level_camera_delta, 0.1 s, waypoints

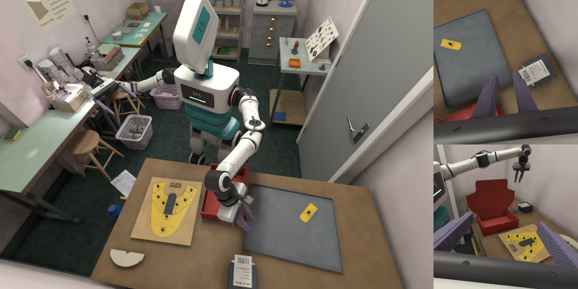R -477 650 770, 78 23 -58, -61 10 -79, 128. L 104 743 218, 43 88 -21, -43 0 -90, 28. Base. Camera 1078, -1 79 62, 100 2 0

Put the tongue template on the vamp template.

R500500500 L525494502500502499500 B500500500
